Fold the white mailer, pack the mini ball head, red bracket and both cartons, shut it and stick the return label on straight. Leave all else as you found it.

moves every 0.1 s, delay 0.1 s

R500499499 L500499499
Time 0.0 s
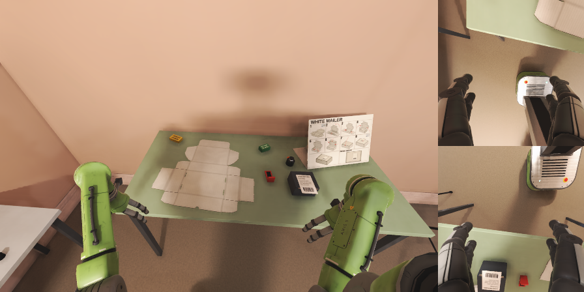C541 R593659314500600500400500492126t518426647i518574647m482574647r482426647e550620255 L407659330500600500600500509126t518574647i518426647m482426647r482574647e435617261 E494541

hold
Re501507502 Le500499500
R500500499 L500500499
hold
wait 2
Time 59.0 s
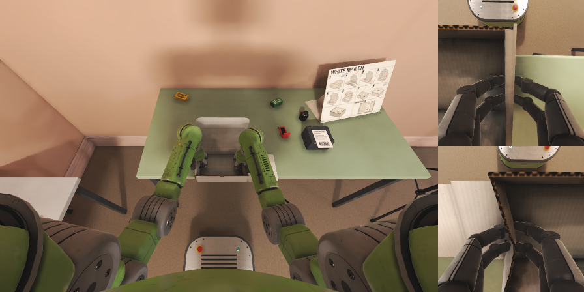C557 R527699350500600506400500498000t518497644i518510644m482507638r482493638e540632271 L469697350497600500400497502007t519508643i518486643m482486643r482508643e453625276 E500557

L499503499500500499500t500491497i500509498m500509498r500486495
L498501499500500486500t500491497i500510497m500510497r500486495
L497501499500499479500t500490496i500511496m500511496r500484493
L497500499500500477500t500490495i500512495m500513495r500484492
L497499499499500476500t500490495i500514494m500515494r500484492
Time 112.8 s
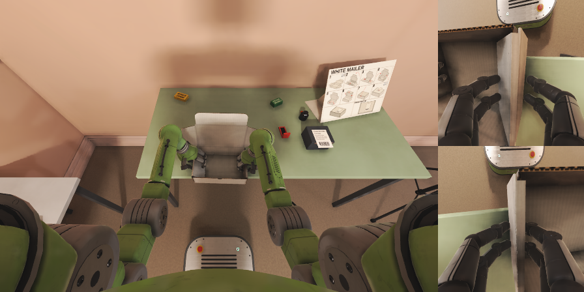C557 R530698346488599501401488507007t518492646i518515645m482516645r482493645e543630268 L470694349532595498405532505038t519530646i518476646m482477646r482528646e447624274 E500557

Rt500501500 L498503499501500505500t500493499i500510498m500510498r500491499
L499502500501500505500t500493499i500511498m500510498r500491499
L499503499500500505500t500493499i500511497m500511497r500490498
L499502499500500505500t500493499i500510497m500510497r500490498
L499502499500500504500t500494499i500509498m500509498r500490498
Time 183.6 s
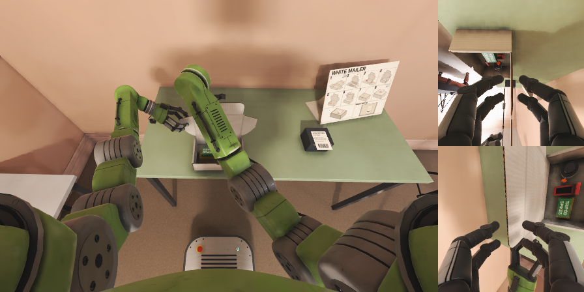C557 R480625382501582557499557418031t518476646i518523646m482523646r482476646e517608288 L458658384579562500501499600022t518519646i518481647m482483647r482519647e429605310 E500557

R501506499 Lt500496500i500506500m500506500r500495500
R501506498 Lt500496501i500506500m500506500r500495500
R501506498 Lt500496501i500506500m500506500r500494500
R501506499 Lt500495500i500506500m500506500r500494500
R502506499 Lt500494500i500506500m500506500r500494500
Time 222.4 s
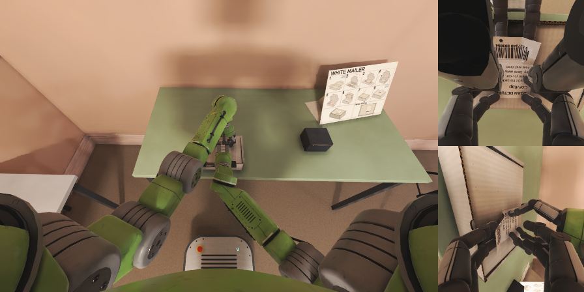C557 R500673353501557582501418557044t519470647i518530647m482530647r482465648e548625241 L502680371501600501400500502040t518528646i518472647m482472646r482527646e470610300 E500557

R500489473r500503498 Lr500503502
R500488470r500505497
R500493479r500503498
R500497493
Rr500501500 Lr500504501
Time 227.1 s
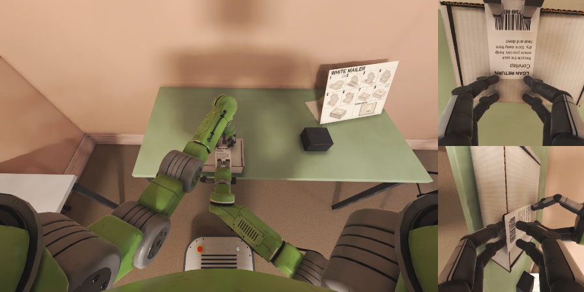C557 R501680340505558582503418557016t519483647i518516647m482516647r482481648e553627238 L502679371500600501400500502040t518528646i518472647m482472647r482529647e470609301 E500557

R500492504t500502499r500505499
R500493505r500506498 L498504497m500501501
R499494506r500507498 Lm500501500r500501500
R499494506t500503499r500508498
R499495506r500509498 L498505497
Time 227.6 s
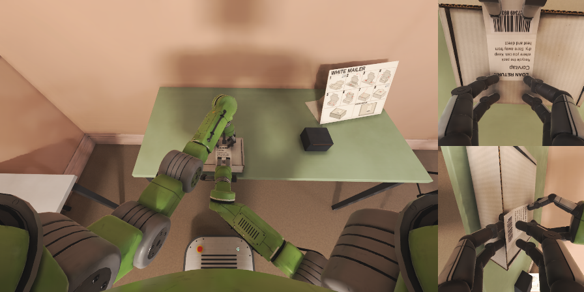C557 R501678341505558581503418558017t519483647i518516647m482516647r482480648e552626238 L502679371500600501400500502040t518528646i518472646m482473647r482528647e470608301 E500557

Rt500504499r500510497 Lm500499500
R499498502t500504499r500510497
Rt500503499 Lr500501501
Rt500499500r500499500 L499503497
Rr500495502 L499499498m500498500
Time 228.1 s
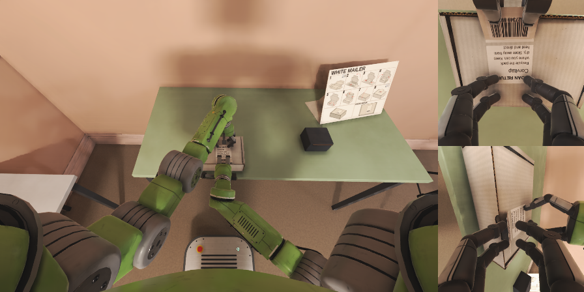C557 R501677343505557582504418557013t518487646i518516647m482516647r482490645e552626238 L502679371500600501400500502040t518528646i518472647m482473646r482528646e470609300 E500557

R499499499 L499495499i500501500
R499498499 L499490500r500501501
L500488501r500499500
R499498502500501500500r500499500 L500492500
R498499506 Lm500501500
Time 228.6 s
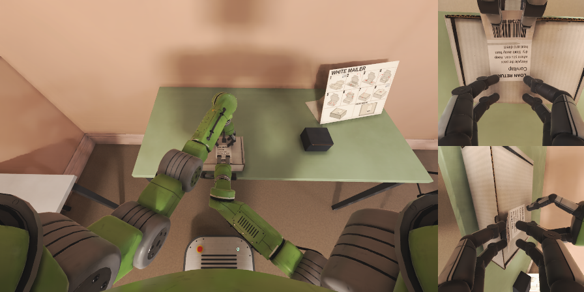C557 R501676343505557582504418557014t518485646i518516647m482516647r482485647e552626238 L502676371500600500400500502040t518528646i518472647m482472646r482529647e470607301 E500557

R497499508500502500500
R497500507
R497499508500502500500
R497500507
R497499507500501500500
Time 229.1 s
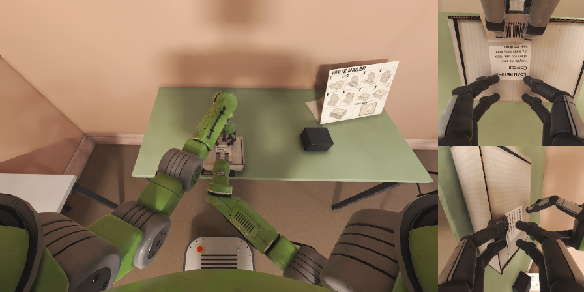C557 R500676347508557582506418557014t518485646i518516647m482516647r482484647e548627241 L502676371500600500400500502040t518528646i518472647m482472646r482528647e470607301 E500557

R498500507500501500500
hold
R499501502
hold
hold
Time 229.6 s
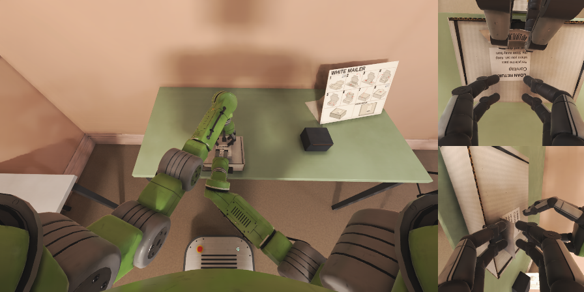C557 R499676350509558581506418557014t518485646i518516647m482516647r482486646e546627243 L502676371500600500400500502040t518528646i518472647m482472646r482528647e470607301 E500557

R502501497501498500500r500497501e500500500 L493498499e497505498
R504501495501496500500e507498492 L487496499
R505501493500495500500r500496501e509498490 L484496499
R505500493500495500500e509499490 L485496499
R505500494500495500500r500496501 L485497498500498500500
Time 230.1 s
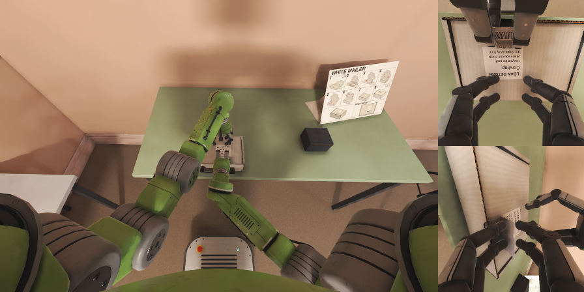C557 R501677348504558582502418558014t518485646i518516647m482516647r482485647e549627240 L496675371500600500400500502040t518528646i518472647m482472646r482528647e467609300 E500557

R504499495501495500500 L486497499499495500500
R503499496r500498500 L488498499497488500500
R501500497500498500500r500499500 L491498498494481500500
Rr500501500 L494498498493475500500
L495498498492471501500
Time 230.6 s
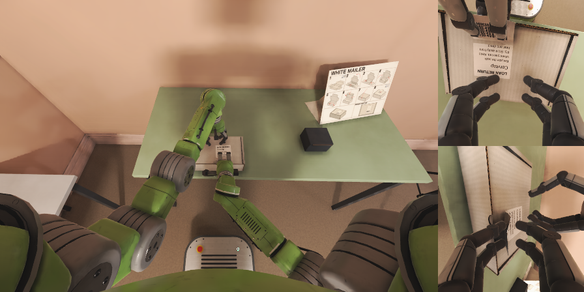C557 R502677346499558582499418558014t518485646i518516647m482516647r482483647e551627237 L491674371501600495402500481040t518528646i518472647m482472646r482528647e465606302 E500557

Rr500501500 L495498497492469500500
Re499499500 L495498497492469500500e496492512
L495498497492470500500e495496511
L494499497492470500500e494498510
Re500500500 L494498497492470500500e493498509
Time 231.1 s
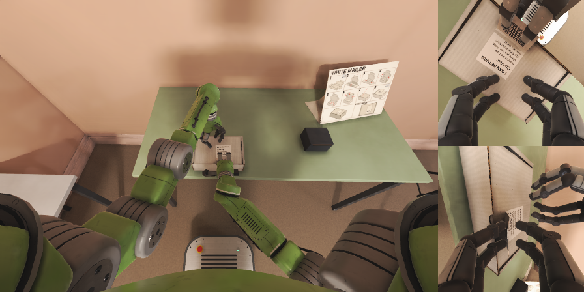C557 R502676346499558582499418558014t518485646i518516647m482516647r482484647e551626237 L488673370508598481430492429040t518528646i518472647m482472646r482528647e463601308 E500557

Re499499500 L494498497492469500500e492500507
Re499498501 L495498497492469500500e491500505
L495499496492470500500e491502503
R500499499 L495498497492470499500e489502501
L494499496491469500500e489500500
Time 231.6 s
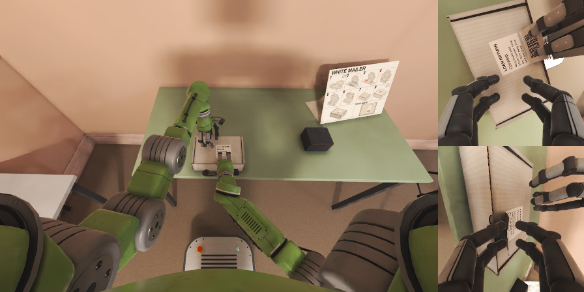C557 R502676346499558582499418558014t518485646i518516647m482516647r482484647e551625237 L486672368521594474478479405040t518528646i518472647m482472646r482528647e458601309 E500557

L494499496491469500500e489502498
L494499496492470500500e489506495
Re500504499 L495499496492470500500e490505493
L495498496492469500500e490504491
L495499496492469500500
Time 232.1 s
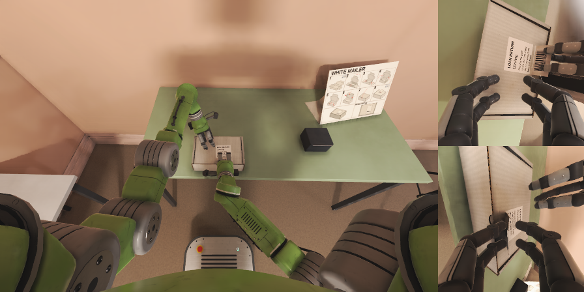C557 R502677346499558582499418558014t518485646i518516647m482516647r482484647e552626237 L484672367533591475526466410040t518528646i518472647m482472646r482528647e453604306 E500557

L495499496492470500500
L495499495492470500500
L495498496492469500500e492508484
L495499496492469500500e493512483
L495499495492470500500
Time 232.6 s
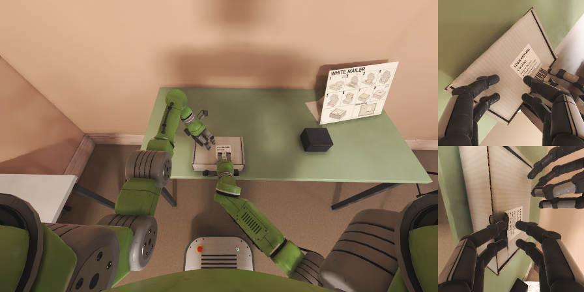C557 R502677346499558582499418558014t518485646i518516647m482516647r482484647e552626237 L482672366545588484569455443040t518528646i518472647m482472646r482528647e449608298 E500557

L495498495492470499500
L495499495492470499500
L496501493492474498500
L496504490494479497500
L496507487496488495500
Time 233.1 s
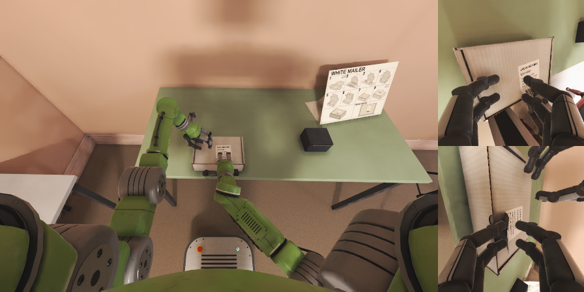C557 R502677346499558582499418558014t518485646i518516647m482516647r482484647e552626237 L479672364551586497585448491040t518528646i518472647m482472646r482528647e446610288 E500557

L496511486499496494500
L497512490500500495500
L499511495
L500506499
L501502499500500500500i500499500
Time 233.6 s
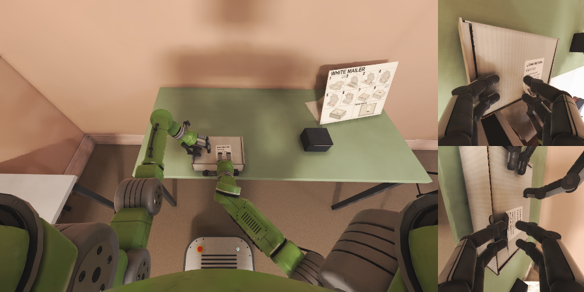C557 R502677346499558582499418558014t518485646i518516647m482516647r482484647e552626237 L478677360557582499582443498038t518528646i518474646m482473646r482528647e445613285 E500557

hold
Li500497501m500499501
Li500497501
Li500496501
Lm500498500
R501499499 Li500496501
Li500495501
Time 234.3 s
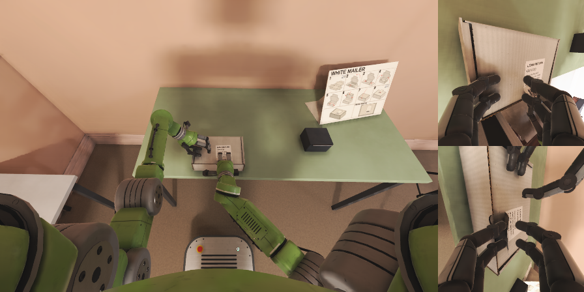C557 R502677346499558582499418558014t518485646i518516647m482516647r482484647e552626237 L478677360557582499582443498038t518528646i518474646m482473646r482528647e445613284 E500557

hold
hold
R500501499t500504501i500495500m500494500r500505500 L500502499i500495502m500498501
R500502499 L500503499i500494502
R500502498t500505500i500494500r500506500
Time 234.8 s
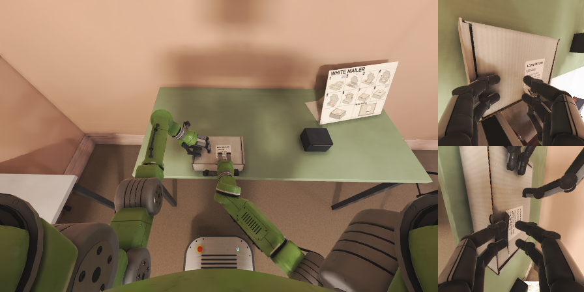C557 R502677346499557582499418557009t519488647i518513647m482512647r482487647e552627237 L478677360557582499582443498038t518528646i518474646m482473647r482528647e445613285 E500557

R500502498t500506500i500494500m500494500r500506500
R501503498t500506500i500494500m500494500r500506500 L501504499i500493501m500497500
Rt500505500i500494500m500494500r500506500 Li500492501
Rt500506497i500491496m500491496r500509496
R500501500t500511494i500483491m500483491r500516491 Li500491502m500496501
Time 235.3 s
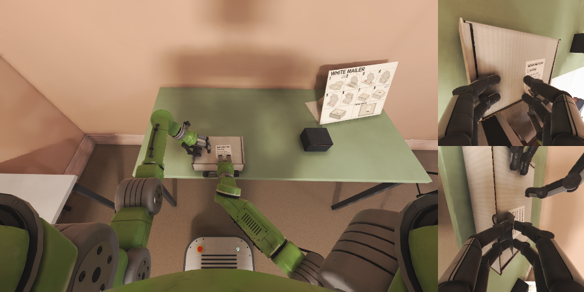C557 R503678346499557582499418557000t519493647i518507648m482507648r482493647e552627237 L478677360557582499582443498038t518528646i518474646m482473646r482528647e445613285 E500557

Rt500516490i500477486m500477486r500522486
Rr500521488 Li500490502
R500497502t500515492i500479488m500479488 Lm500496501
R500494503 Li500490502
R500493504t500514493 Li500489502
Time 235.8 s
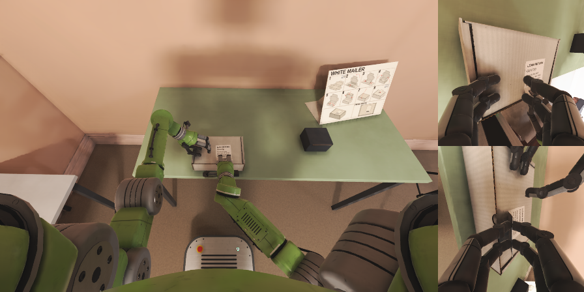C557 R502678346499558582499418558000t519495646i518506646m482505646r482495646e552627238 L478677360557582499582443498038t518528646i518474646m482473646r482528647e445613285 E500557

R500493505 L500505498m500496501
R500492505
R500492505
R500493504 Li500489503
R500493504 Li500488503
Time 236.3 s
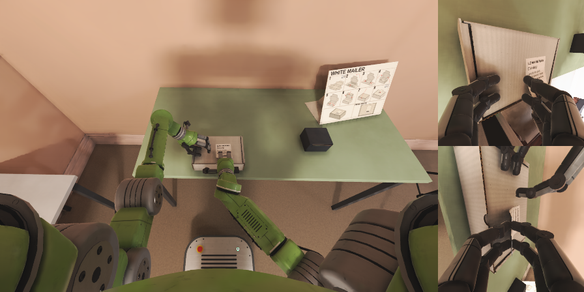C557 R502674348499558582499418558000t519495646i518505646m482505646r482495646e551626238 L478677360557582499582443498038t518528646i518474646m482473646r482528647e444613285 E500557

R500495502 Lm500495501
hold
Li500487502
hold
L501504498i500486502
R498499503500501500500 L501500501499500501500
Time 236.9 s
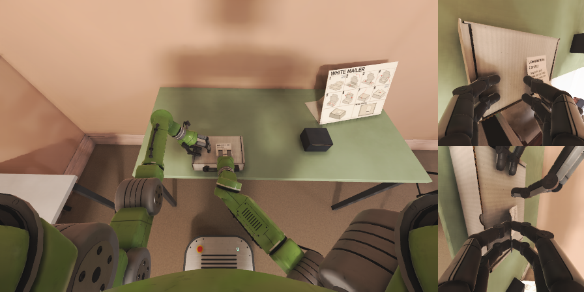C557 R503673349499557582499418557000t519495646i518505646m482505646r482495646e550626238 L478677360557582499582443498039t518528646i518473647m482472647r482528647e445613285 E500557

R496498505 L501495504499500502500
R496498506500502500500 L501491507499500502500
R496498506500502500500 L502489508500500503500m500502500
R497499505 L506487511500500507500i500499500
R499499504500501500500 L509485515500500511500i500508498m500504499
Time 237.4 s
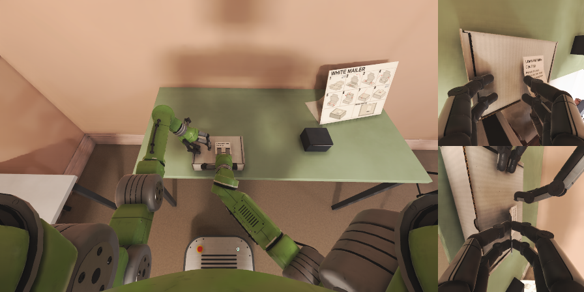C557 R501672351501558582501418558000t519495646i518505646m482505646r482495646e548626241 L479674363553585499585447499051t518528646i518461649m482469647r482528647e446610288 E500557

R500500504 L513485518500500513500i500511498
R501501504 L515487518500500514500
R501503503 L517491515501500516500
R500504501 L519495510501500517500
R500505499 L522498506501500518500i500501500
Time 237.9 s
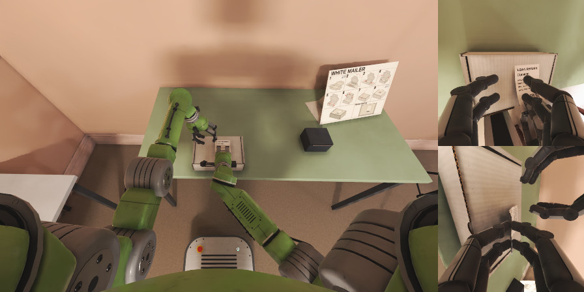C557 R501673354502558582501418558000t519495646i518505646m482505646r482495646e547627242 L485668372530595499595470499041t518528646i518471647m482472646r482528647e455603297 E500557

R500506497e500500500 L523500504500500518500e527494513
R500506497e500498500 L522501503500500517500e527498513
R500506497e500498501 L521502501501500515500e525499510
R500505498e499498501 L517503498501500509500e518500505
R500506498 L513504495501500504500
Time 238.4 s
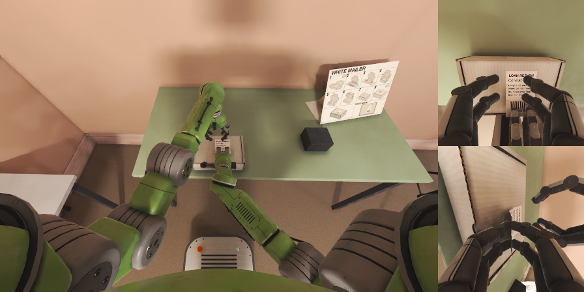C557 R501676353502558582502418558000t519495646i518505646m482505646r482495646e546625242 L496669374501600499600499499040t518528646i518472647m482472646r482528647e468600302 E500557

R499506497 L511504494
R499505497 L510504494
L506503496
hold
hold
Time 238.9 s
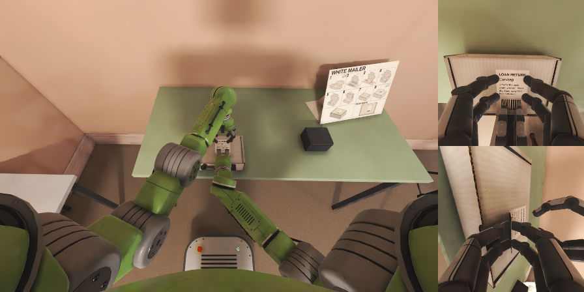C557 R501678353502558582501418558000t519495646i518505646m482505646r482495646e547626242 L501671372500600500600500499040t518528646i518472647m482472646r482528647e470601301 E500557

hold
L501509495
L502518491
L502521491
L501517494
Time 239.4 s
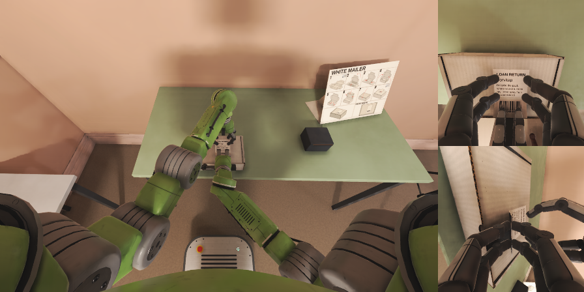C557 R501678353502558582501418558000t519495646i518505646m482505646r482495646e547626242 L501676370500600500600500499040t518528646i518472647m482472646r482528647e470604300 E500557

L500514497
Ri500480490m500479488 L500511498
L499509498
Lt500500501
Lm500502500r500498500
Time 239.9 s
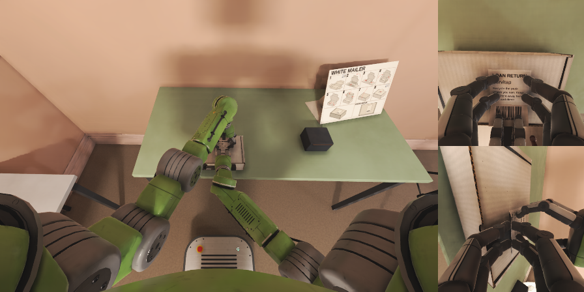C557 R501678353502558582501418558000t519494646i518505646m482505646r482495646e547626243 L502679370500600501600500499040t518528646i518472646m482472646r482527646e470605301 E500557

Lt500495499i500507499m500508498r500492498
Rt500511494i500485492m500484491r500516492 Lt500491497i500514497m500514496r500486496
R499499500t500504499i500495498m500494498r500506498 Lt500492498i500513497m500512497r500488497
R499497501t500499500i500501500m500501500r500499500 Lt500495499i500508499m500504499r500497499
R499496502i500501500m500501500 Lt500500501i500499501m500496501r500504501
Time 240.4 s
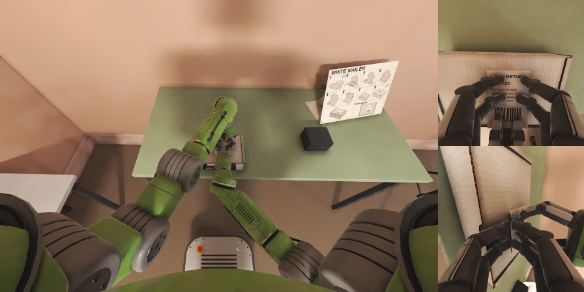C557 R501678353502558582501418558000t519494646i518506646m482506647r482494646e546626243 L502680370501600501600499498023t518522644i518483643m482484643r482515643e470605300 E500557

R500496502t500498500i500502500m500502500r500498500 Lt500506503i500490503m500488503r500512503
R500496502t500498500i500502500m500502500r500498500 Lt500508503i500487503m500489503r500511503
R500496502t500494500i500506500m500506500r500494500 Lt500509504i500486504m500490503
R499496502t500487499i500512500m500512500r500487499 Lt500508503i500487503m500491502r500507502
R499496502t500480499i500516500m500516500r500480499 Lt500508503i500488503m500492502r500506502
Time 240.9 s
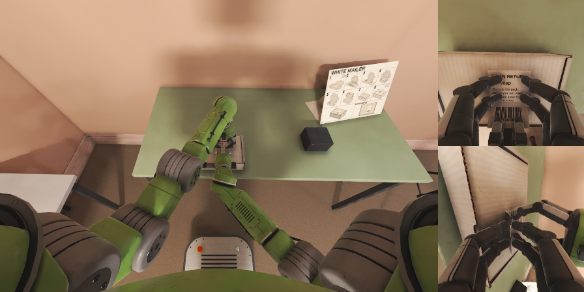C557 R501676355502558582501418558010t519486646i518512646m482512646r482487647e546625244 L502679370501600501600499499033t518524646i518476645m482475646r482526646e470605300 E500557

R499497502t500475498i500518500m500518500r500475498 Lt500509502i500488503m500493502r500505501
R499497502t500479498r500478498 Lm500494502r500505501
R500499501t500485499i500508500m500508500r500482499 Lt500509502
R500500500500500500500t500495500 Li500490502
R500501499t500501502r500494501
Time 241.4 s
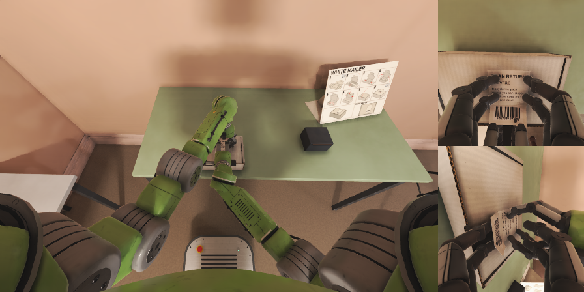C557 R501673356502557582501418557051t519462644i518530646m482530647r482466645e545625245 L502679370500600501600500499040t518528647i518472646m482472647r482529647e470605300 E500557

R500501500t500503502r500497502 Lt501506501
R500500501t500504502r500499502
R500499501t500504501 Li500492502m500496501r500501500
R500499502t500504501
Rt500503500i500494499m500493499r500506500 Lt500504500i500493502r500500501
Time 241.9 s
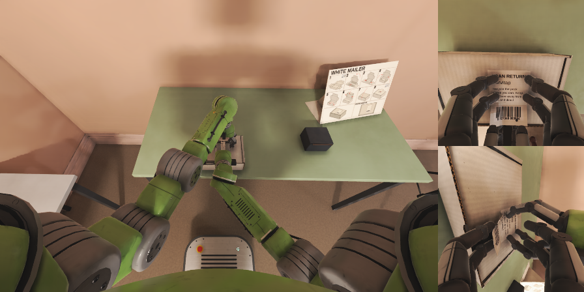C557 R501673357502557582501418557047t519467647i518530646m482530647r482465646e545625245 L502679371500600502600500498043t519530647i518471647m482471647r482530647e470605301 E500557

Rt500509498i500484496m500484496r500515497 Lt500503500m500497501r500499500
Rt500514496i500477493m500477493r500523494
R499500500t500509497i500486496m500486496r500515496 Lt499497500r500499500
Rt500507499i500493499m500493499r500512497 Lt499495499i500494502
Rt500501501i500502503m500502503r500505499 L497509497m500498500r500498500
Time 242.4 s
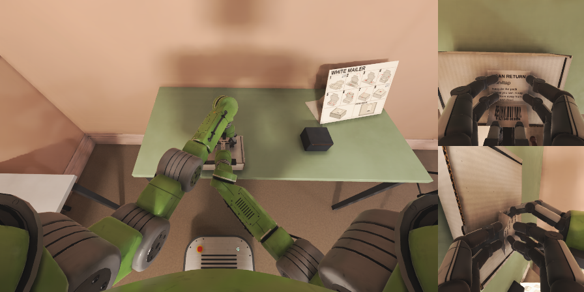C557 R501673357502557582501418557015t519480644i518511641m482510642r482478645e545625245 L502679370500600501600500499045t518531647i518471646m482471647r482529647e470605300 E500557

R499497496t500499502i500504503m500504503r500503500 Lt500496499i500495502
R499497493i500503503 Lr500498500
R499497492i500502502m500502502r500503500 Lt500498500m500499500
R499497492i500502501m500502501r500503499 Lt500500501i500496502r500497500
Lt500501500
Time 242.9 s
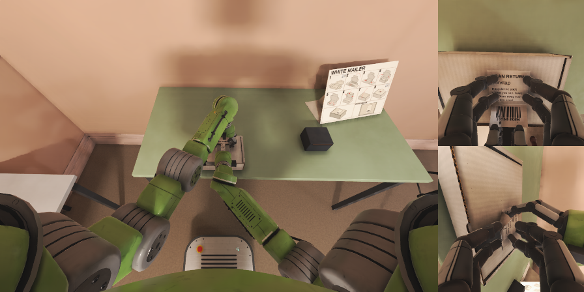C557 R501673354502557582501418557020t519478646i518515645m482515645r482474648e546625243 L502679370499600501600501499041t518527646i518470646m482470647r482529647e470605300 E500557

Rm500501501 Lt500501500i500497502m500501500
Rt500498501i500509501m500509501r500499500
Rt500492501i500514501m500514501r500492501
Rt500491501i500514501m500514501 Lm500502500
R500500500r500493500 Li500497502r500497500
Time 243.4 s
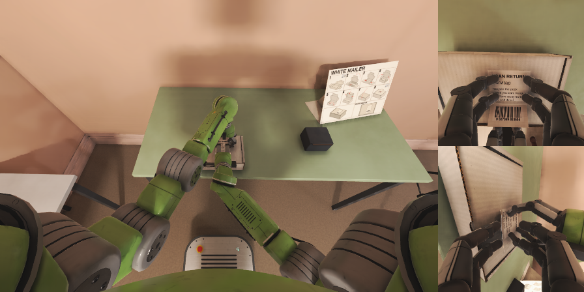C557 R501672354502557582501418557038t519472647i518526646m482526647r482473647e547624243 L502679370500600502600500499041t518528646i518471646m482471647r482528647e470605301 E500557

Rr500497500
Rt500497500i500504500m500504500r500496500
R499500499t500496500i500505500m500505500r500496500 Li500498502m500501500
R499500497i500504500r500496500
R499500497
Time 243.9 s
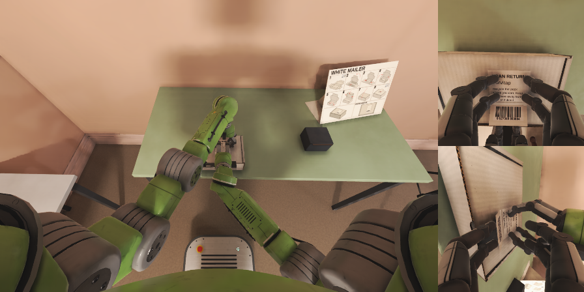C557 R501672353502557582501418557051t519466647i518533646m482533647r482467647e547624243 L502679370500600502600500499041t518528646i518471647m482472647r482528647e470605301 E500557

R500500497m500501500
R500499498
R500499498 Lm500499500
R499500498 Lt501500501
R499500498
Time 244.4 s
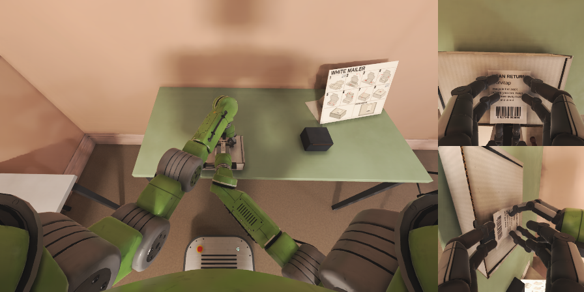C557 R501672352502557582501418557052t519466647i518534646m482534647r482466647e548624242 L502679370499600502600501499041t518528647i518471647m482472647r482528647e470605301 E500557

R500500499 Li500499503
Li500499502r500499500
Lr500501500
Lr500502500
Lt500499500
hold
L500500500500500500500t500499499
hold
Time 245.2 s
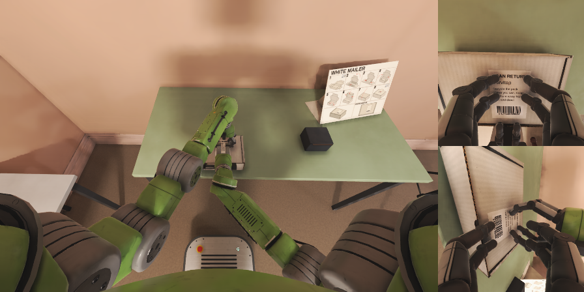C557 R501672352502557582501418557052t519466647i518534646m482534647r482466647e548624242 L502679370499600502600501499040t519528647i518472647m482472647r482527647e470605300 E500557

Li500498501
L499501499i500499500
hold
R500499498 Lt500501500i500499499
R504494493497500500500 L499499498499500499500
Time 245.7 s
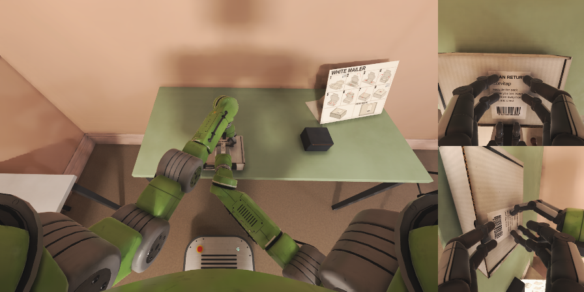C557 R501672351502557582501418557052t519466647i518534646m482534647r482466647e548624241 L502679370499600502600501499040t519527646i518472647m482472647r482527647e470605299 E500557

R510488488492499500500 L498496498498500499500
R521483487488499500500e506489489 L498494499i500500499
R531482489484500500500e502493490 L498493499499500499500i500501500
R539481493481500500500e495498495 L499495497i500501500
R544482499480500500500e488501506 L499496496
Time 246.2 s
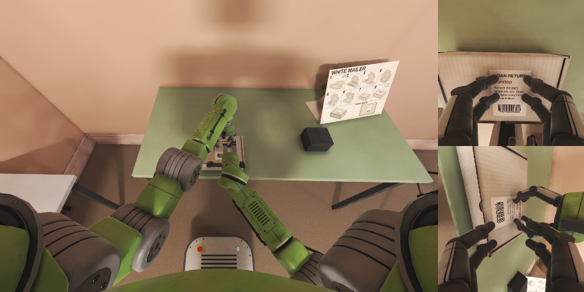C557 R511666345501572569501431572052t519466647i518534646m482534647r482466647e550620236 L501677370500600500600500499041t519528646i518471647m482472647r482527647e470604300 E500557

R547484510480500500500e483501523 L499497496
R549486520480500499500e483497541 L499498495
R551489525481500499500 L500499492
R552489527482500500500 L500500486
R552491526484500500500e503489556 L500501479
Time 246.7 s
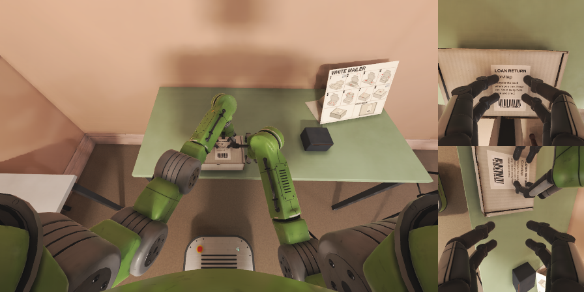C557 R539659354500593538501462593053t519466647i518534646m482534647r482466647e544617254 L501676366501600500600499499040t519528646i518472647m482472647r482527647e469605296 E500557

R550492525487500499500e509492554 L500501474
R533495516492501499500e508494536 L500504476499500500500
R513497505e503496515 L500507482
Re500500502 L499511489
R498499498501500499500 L498512495
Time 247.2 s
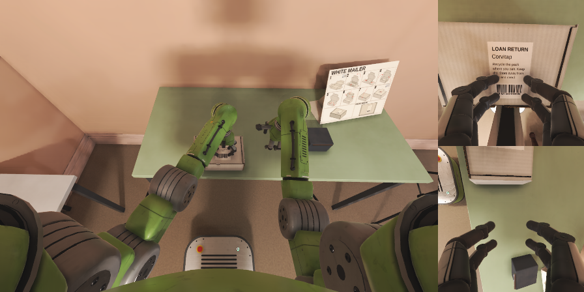C557 R553658360500597525501475597053t519466647i518534646m482534647r482466647e546615269 L501679356501600500600499499040t519528646i518472647m482472647r482527647e466609287 E500557

L499508498
L499506498
R500501501 L496499500
L491492502
L485492504
